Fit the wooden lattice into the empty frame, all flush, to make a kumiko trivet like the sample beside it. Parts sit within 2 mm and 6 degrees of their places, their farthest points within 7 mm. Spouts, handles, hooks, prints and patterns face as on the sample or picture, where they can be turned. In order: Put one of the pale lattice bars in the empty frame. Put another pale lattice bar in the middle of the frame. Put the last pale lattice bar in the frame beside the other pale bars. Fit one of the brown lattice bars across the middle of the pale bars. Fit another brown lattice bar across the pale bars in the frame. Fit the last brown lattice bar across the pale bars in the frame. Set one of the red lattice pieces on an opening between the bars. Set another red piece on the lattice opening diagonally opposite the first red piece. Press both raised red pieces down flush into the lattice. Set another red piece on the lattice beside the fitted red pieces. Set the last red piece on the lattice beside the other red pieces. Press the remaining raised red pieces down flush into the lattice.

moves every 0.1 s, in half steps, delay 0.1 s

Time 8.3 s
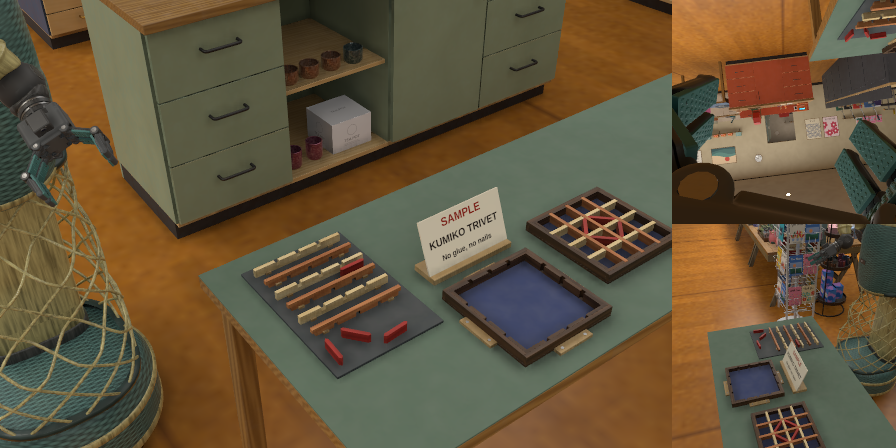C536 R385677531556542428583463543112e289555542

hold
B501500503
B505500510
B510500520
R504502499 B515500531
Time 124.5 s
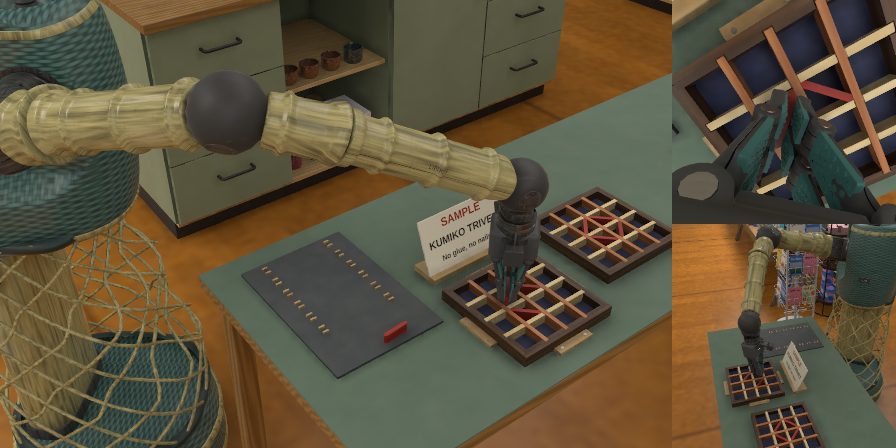C536 R568731519501599510598500482007e457626492

R499502496498500500500
R500502500489500502500
R502504502483500503500
R501506504485500503500
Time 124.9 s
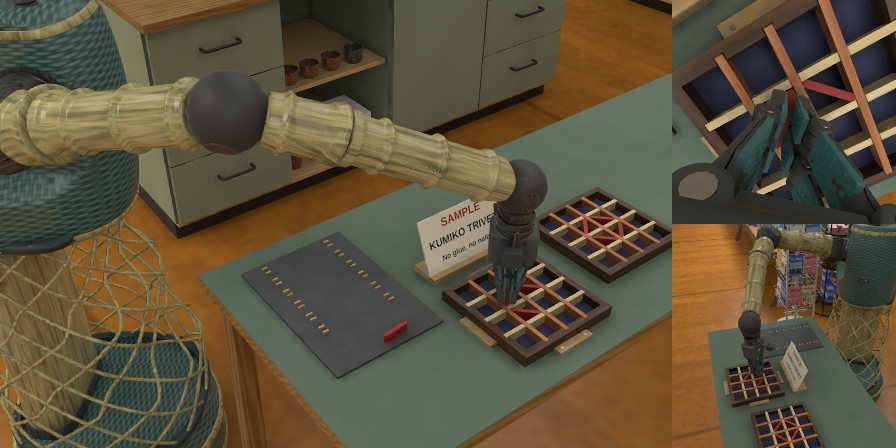C536 R568732518502600507598500482007e458625494

R499506504
R500512502498500502500
R500516502498500500500
R500514502
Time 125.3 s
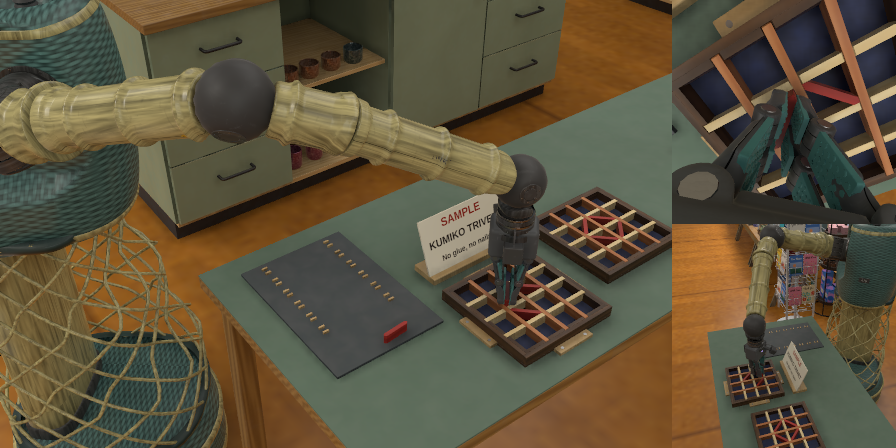C536 R568733519500600500598500482007e460625498

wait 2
R500508500
R500504500
R500502500
R500500500500500498513
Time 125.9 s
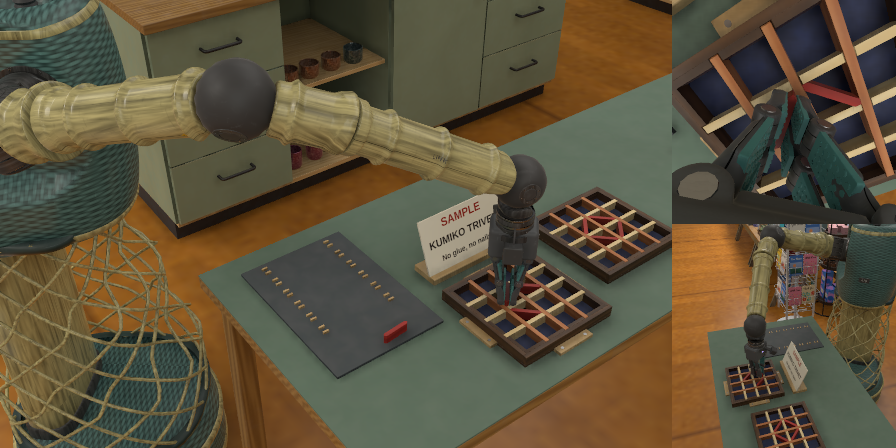C536 R568733519500600500598500482007e460624498

hold
R500500500500500500500
R498502502
R498500502
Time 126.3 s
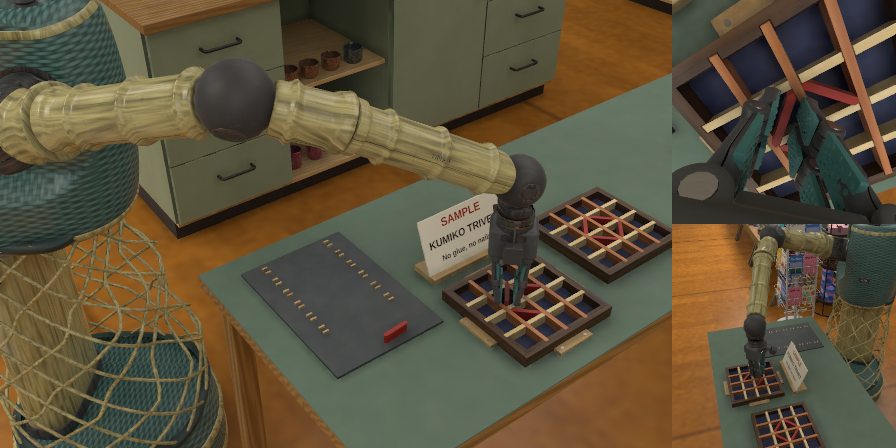C536 R568733519501600500598499482020e460624498

R498484502
R498468502
R492464498499506494500
R483470494499512485500
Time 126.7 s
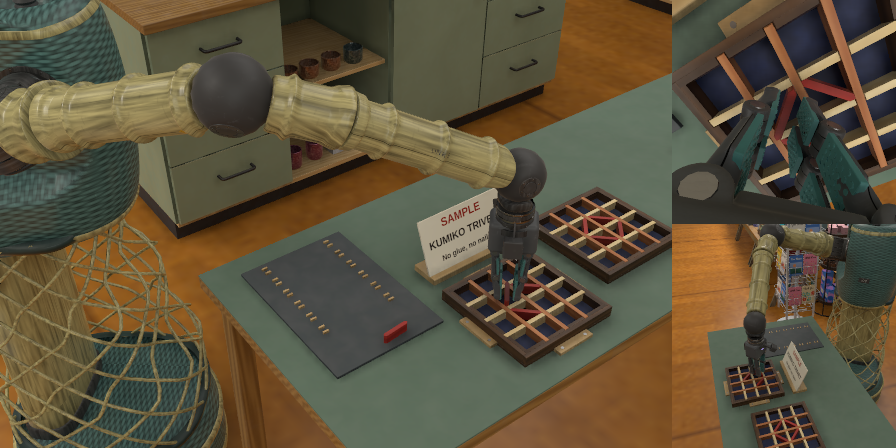C536 R568729519501600500598499482020e459622498

R472472488498516479500
R464470485497518475503e445430469
R451472480497520473500e439426469
R439478478501522476500
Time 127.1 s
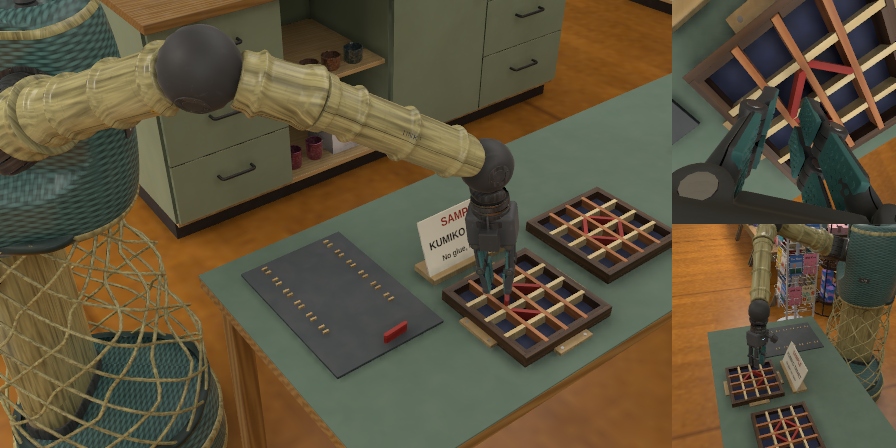C536 R560723515520598496592479468023e446605491

R428484473502524480500
R418488469502526488500
R413496468505526497500
R411502466507528504500e449460480
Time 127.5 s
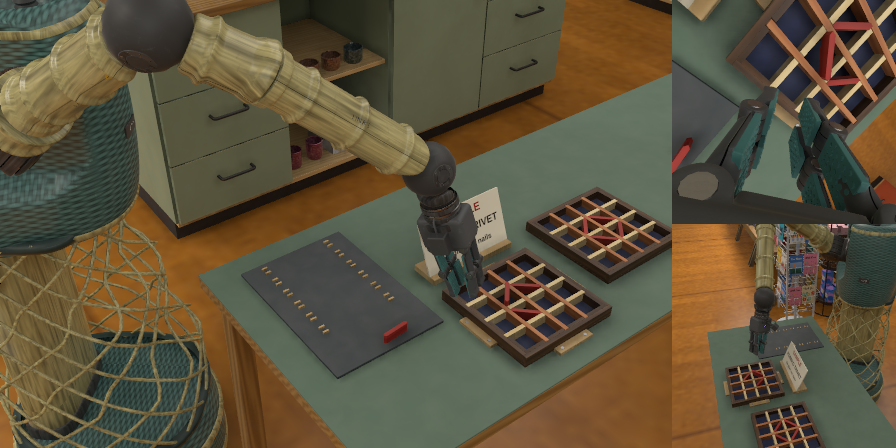C536 R545720509530595493583470453023e436593490

R415512467508528512500e459480471
R422518470509524518500e470498467
R436524475510522522500
R447524481511520527500
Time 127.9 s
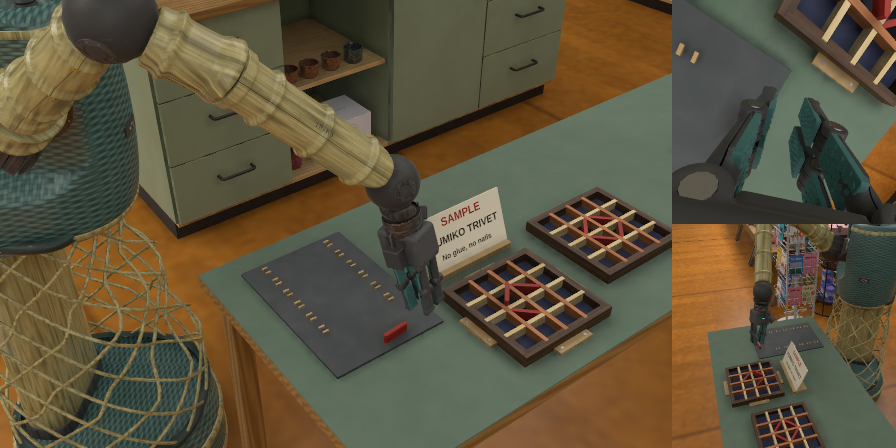C536 R525723502519598495573482434023e426588483

R458526485509520526500
R467528489507516524500
R479522494507512518500
R489514496504508511500
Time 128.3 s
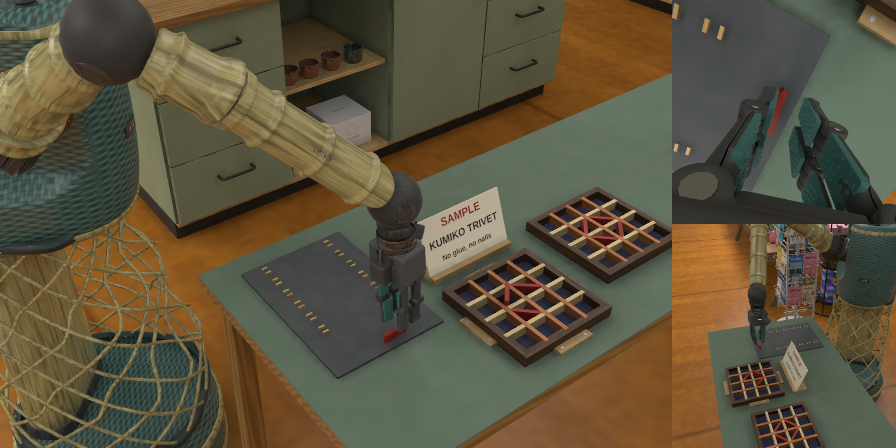C536 R518728499503600499567497426023e426592479

R494506499
hold
hold
hold
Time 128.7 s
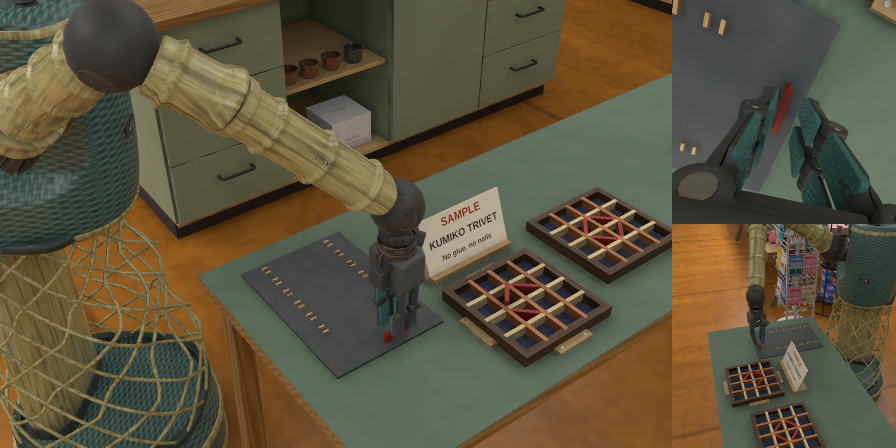C536 R517730499500600500565500424023e427594478

R500508502
R497518504500502500500
R497526504
R500526502
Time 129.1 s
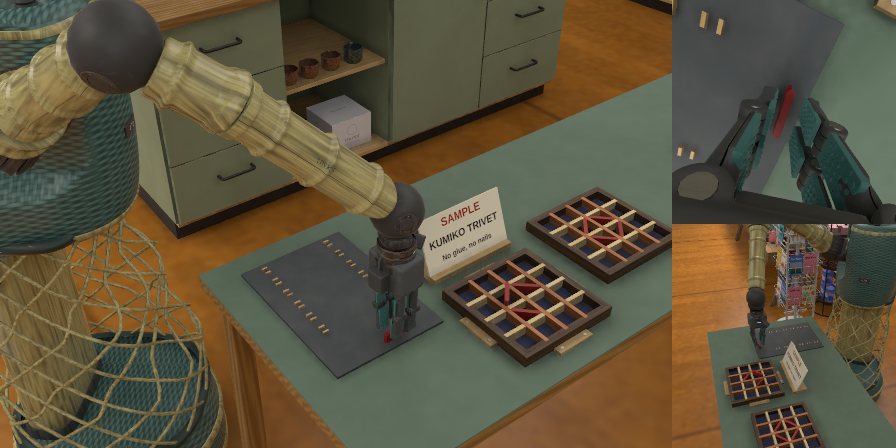C536 R517732499500600500564500424023e428594478

R500518502
R500506502
hold
R500498502500500500477
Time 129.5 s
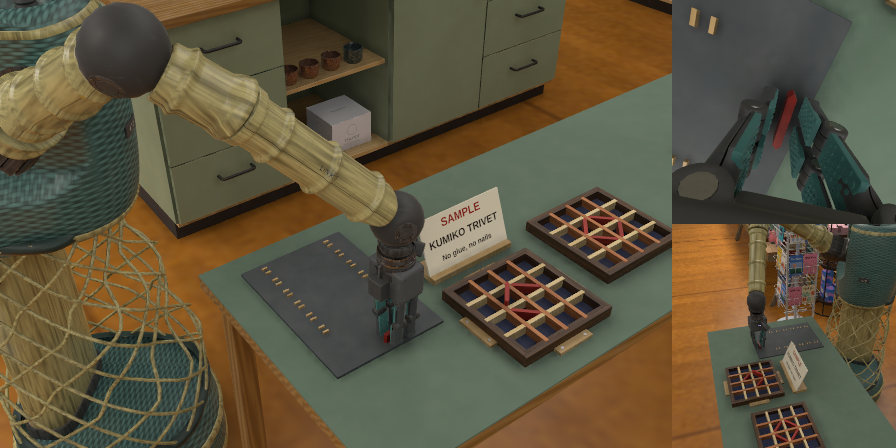C536 R517736499500600500564500424023e430596479

hold
R500500500
hold
hold
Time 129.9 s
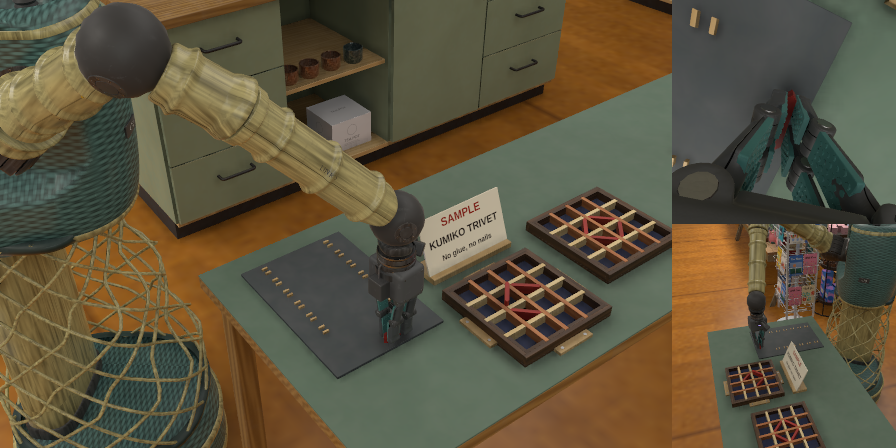C536 R517736499500600500564500424007e430596479

hold
R500484502
R502468502500498500500
R517456506500492500500e489494494
R539456510500484500500
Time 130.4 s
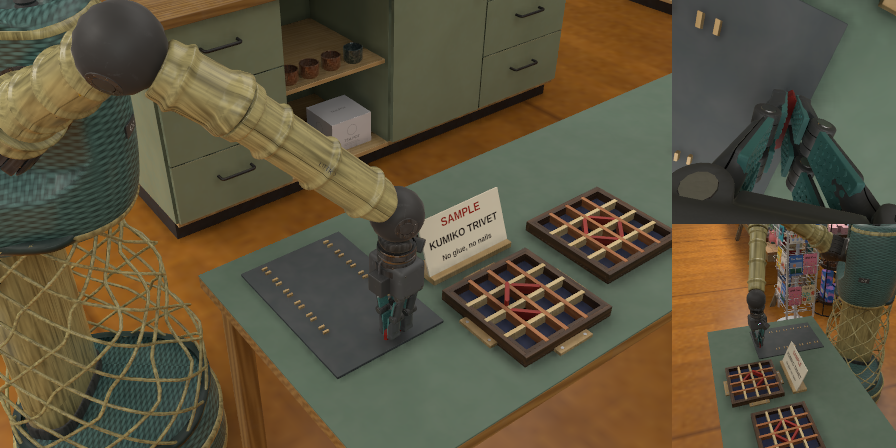C536 R517733499500600500565500424007e429595479

R564466515502478500500
R584476521504474499500
R593482525505472497500
R595488523503474496500
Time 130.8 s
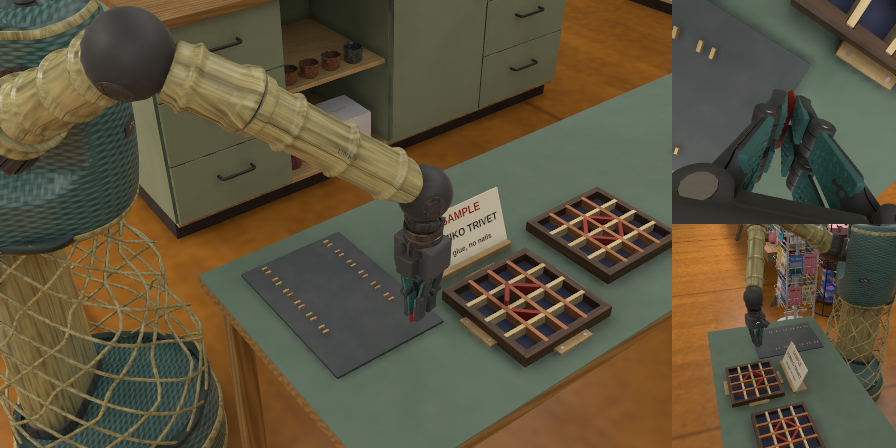C536 R530725502500600502576502435007e433599479

R597492524503476496500e556554524
R599496526503476496500
R599500524505476497500
R599502524505476495500
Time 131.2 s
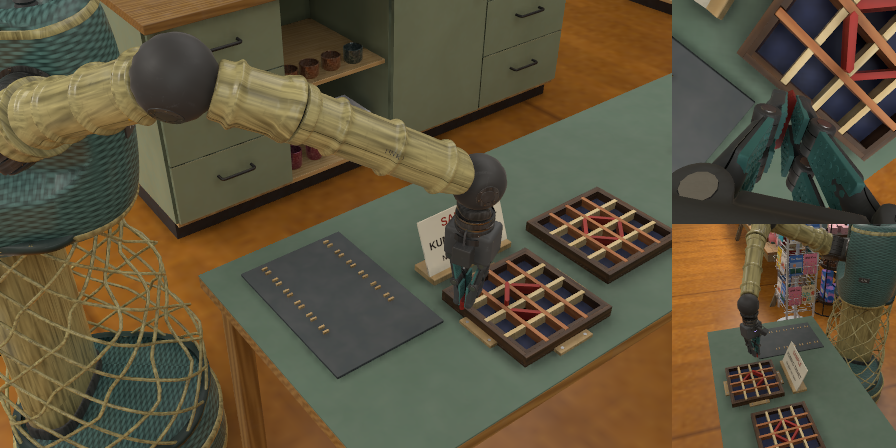C536 R551723507500600505587502451007e445610485

R601508526503476495500
R597512526503476495500
R587520522501474494500
R574522517501474494500
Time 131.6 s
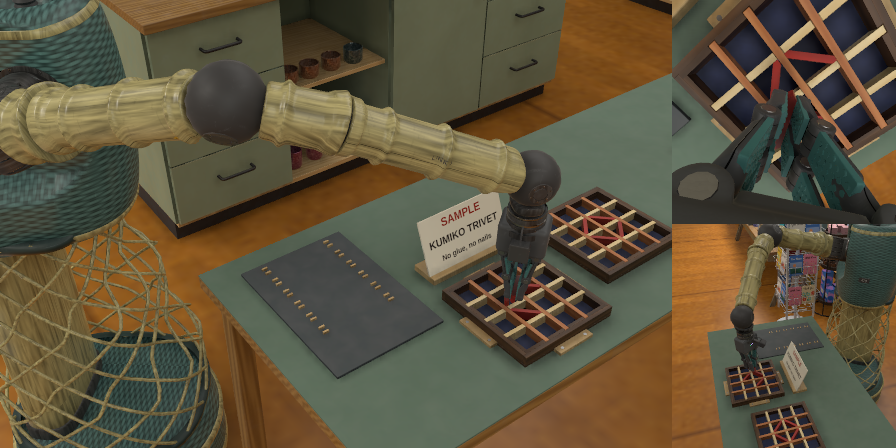C536 R572725513500600509595503468007e459625496

R550518514501482496500
R527514507501488496500
R511506504
hold
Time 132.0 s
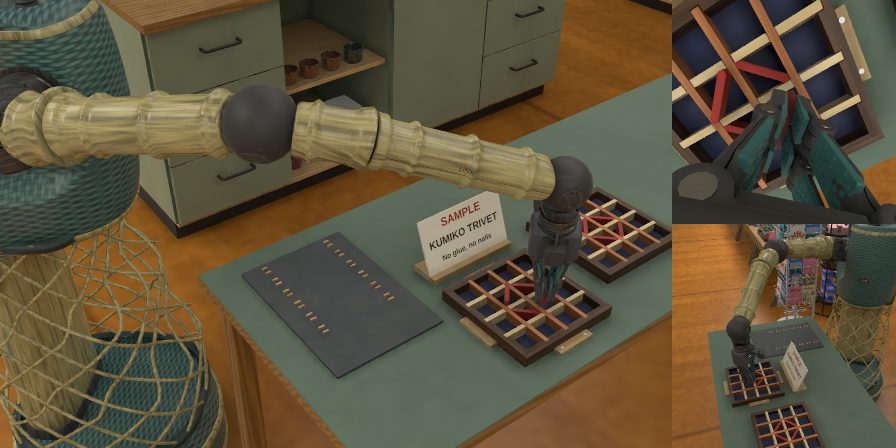C536 R584729515501599511598501482007e467638505

hold
hold
R500504500
R500510498
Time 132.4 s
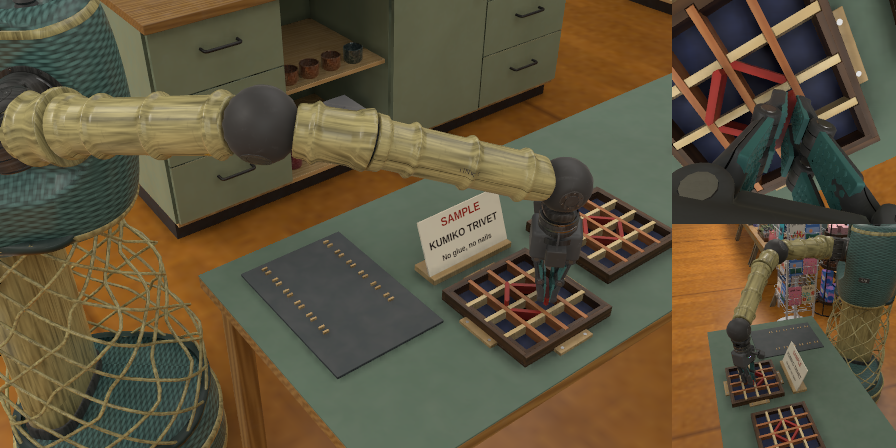C536 R584729516502599511598500482007e467638505

R500512500
R500508500
R498502498498500500500
R499500496496500501500
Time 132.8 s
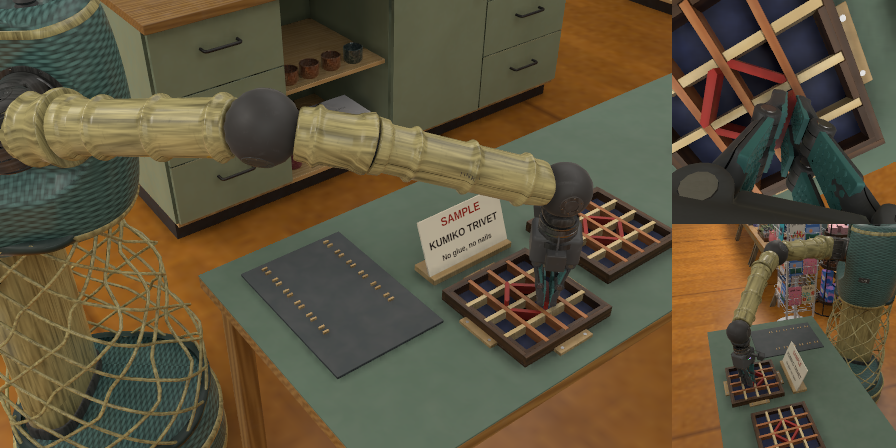C536 R585731515502599511598500482007e468639505

R500502500489500502500
R501506504483500503500
R501506504487500502500
R499508504494500501500
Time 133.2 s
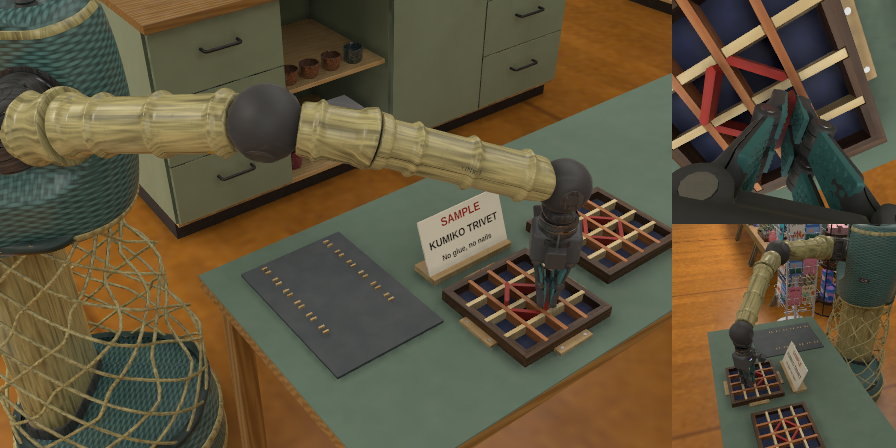C536 R585732515501600503598500482007e469638509

R500514502e502512498
R500522500
R500522500
hold
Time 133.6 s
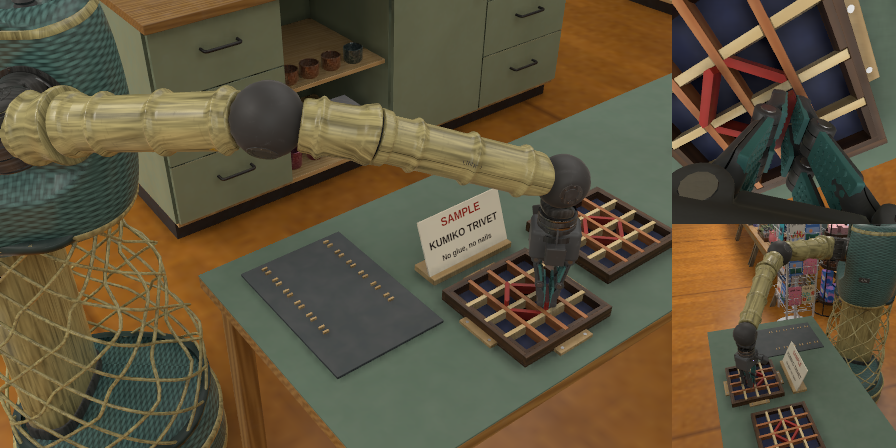C536 R585732516501600499598499482007e469639510

hold
R500526500
R500530500
R500530500
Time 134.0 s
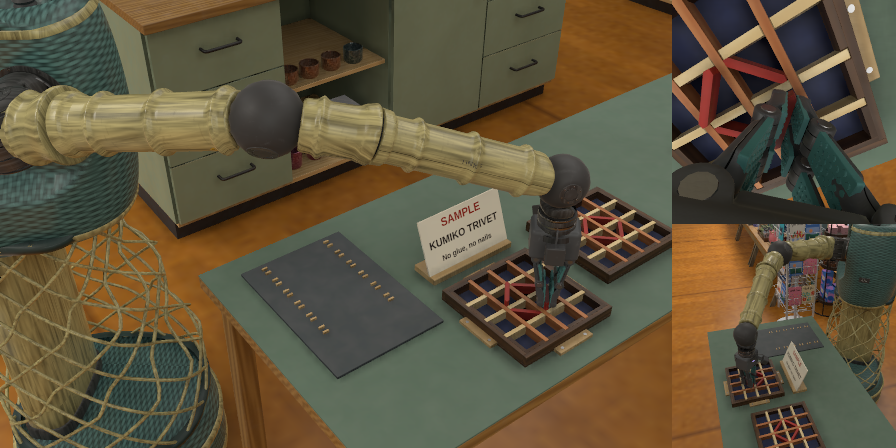C536 R585732516501600499598499482007e470639510

hold
hold
hold
R500512500502500500500
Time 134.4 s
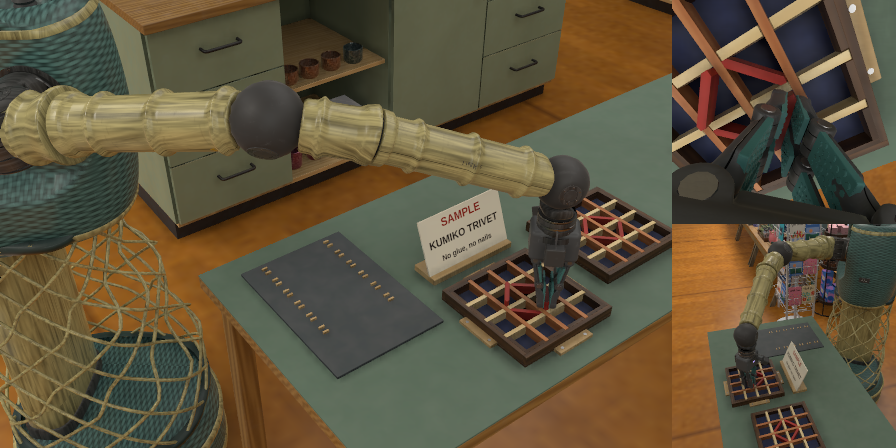C536 R585733516501600498598499482007e470640510

R500502500500500500500
R500498502500500502500
R499498504500500502500
R499498506
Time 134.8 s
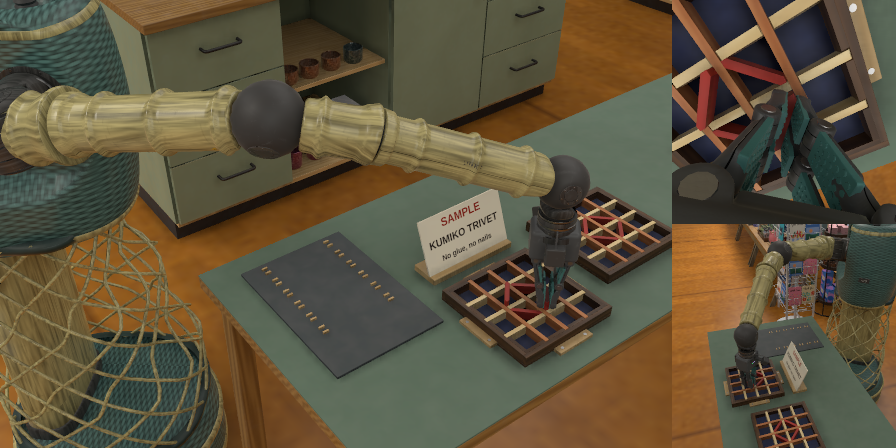C536 R585733516500600498598499482007e470639510

R498498508
R499500506502500500500
R499502504506500499500
R499504504511500498500
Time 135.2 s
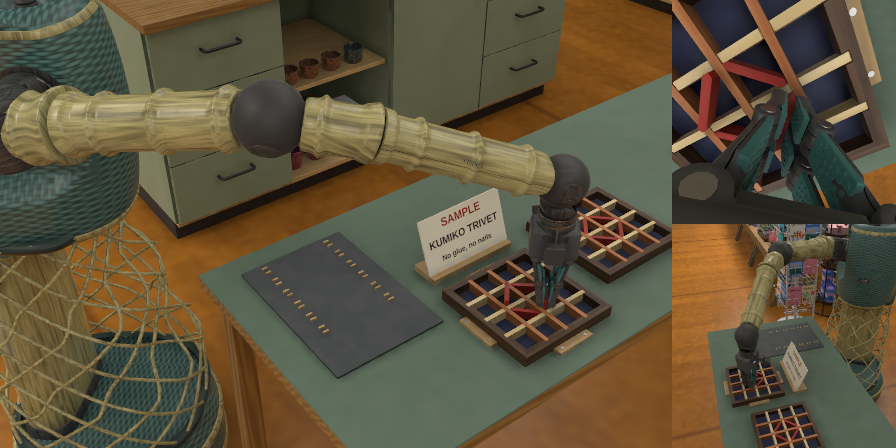C536 R585733516500600498598500482007e470639511

R500504502513500498500
hold
hold
R500502502
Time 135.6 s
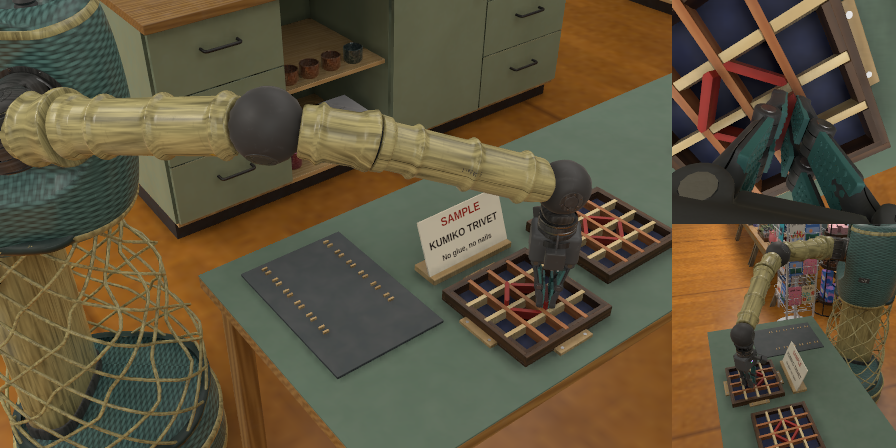C536 R585733516501600505598500482007e469640508

R500500500500500500510
R500498500500500500509
hold
hold
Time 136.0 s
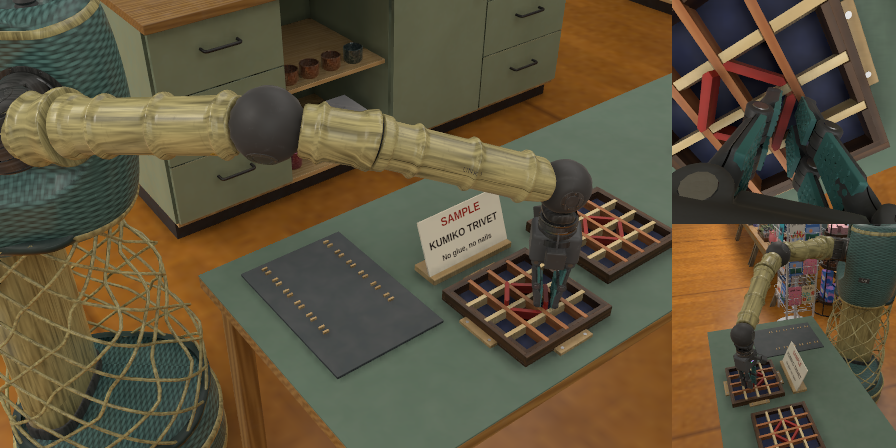C536 R585733516500600504598500482016e469640508

R500498500500500500512
R500482500494500501500
R498466502490502500518
R493466503494516501500
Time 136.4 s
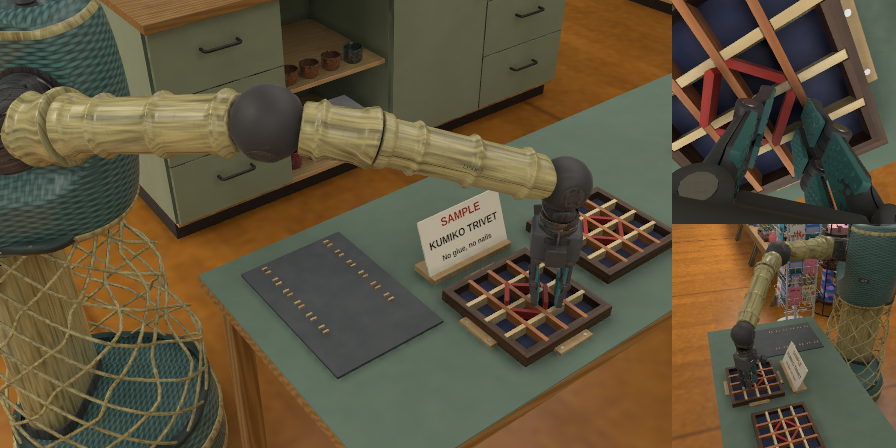C536 R585731516500600502598500482031e469639509

R485480501498530502500
R482494500500536500500
R479498502500538500500
R477498504500540500500
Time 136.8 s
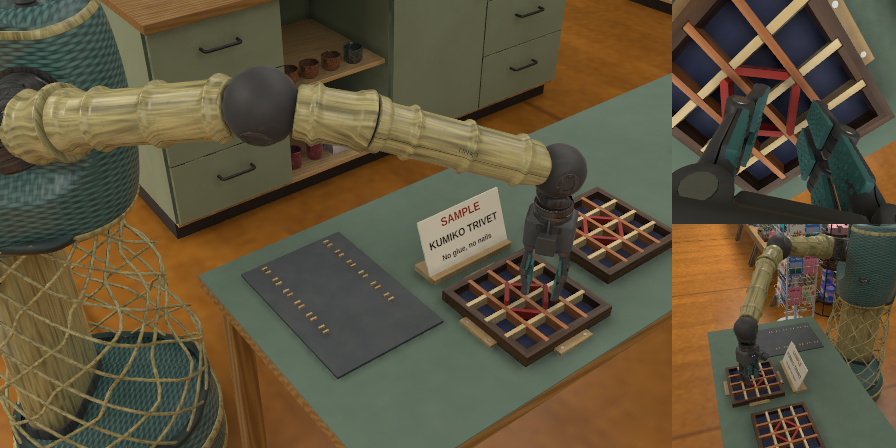C536 R582727516500600500592500461039e467632509

R476498505500538500500
R481504504502538500500e488482489
R485506501502538500500e491488492
R489508502500538500500e498490502
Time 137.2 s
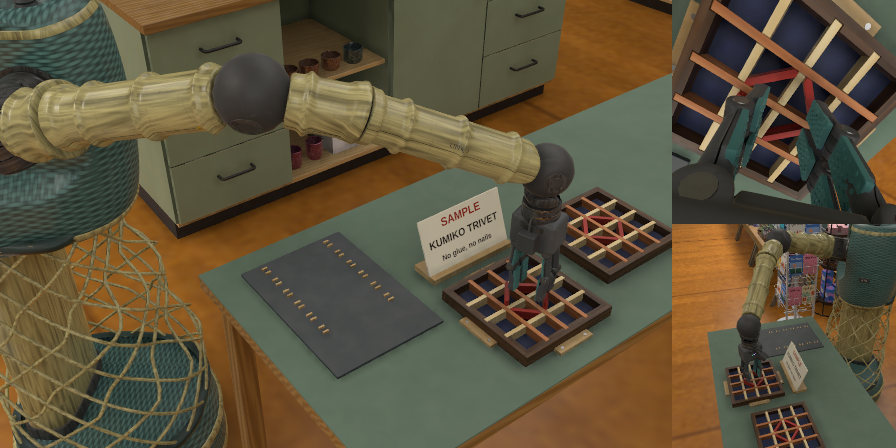C536 R577728517500600500576500436039e465627507

R495508503500536500500e501496506
R497516504500522500500
R500524502
R500528500
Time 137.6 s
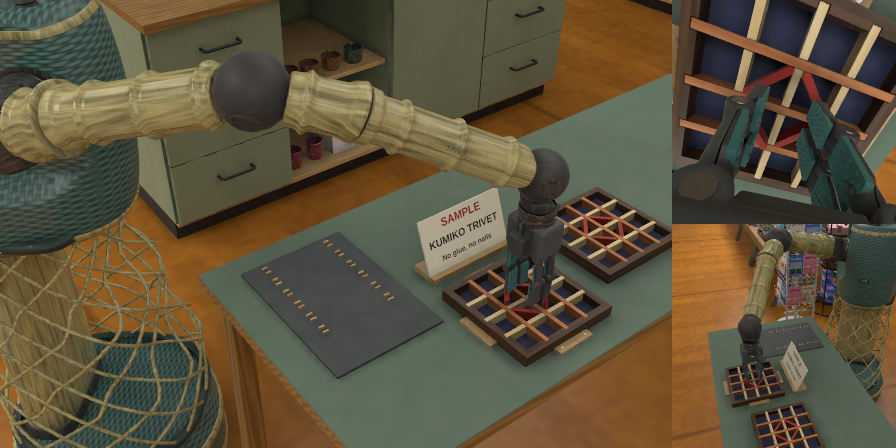C536 R576730517500600500561500421039e465626508

R500534500
R500538500
R500536500
R500536500
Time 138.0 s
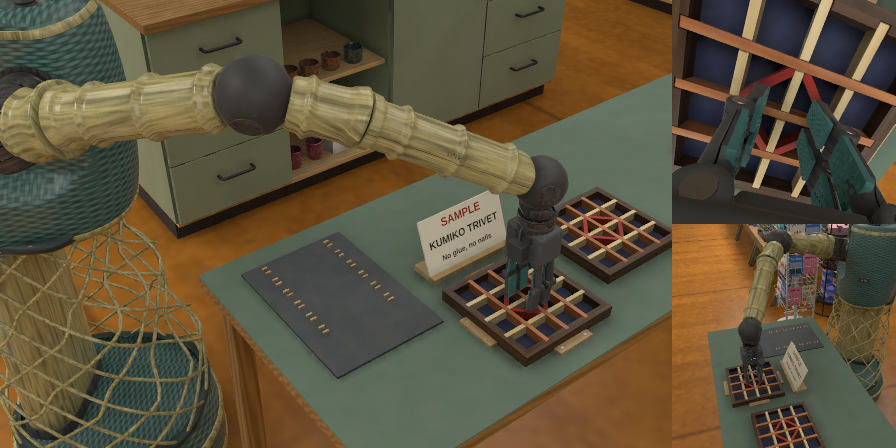C536 R576733517501600500561500421039e466628508

R500542500
R500544500
hold
hold
